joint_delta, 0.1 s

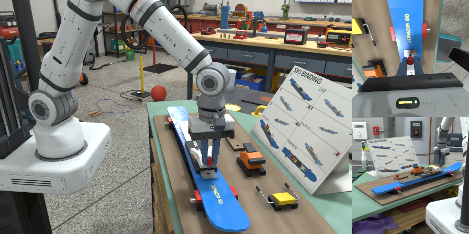R joints 14 24 108 0 47 60, 545 -121 990, 0 0 -100, -96 -28 0, 17. Torso joints 516. Camera 528 -809 1411, -10 91 -40, 99 11 0

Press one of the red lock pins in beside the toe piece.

R499502502499495501483
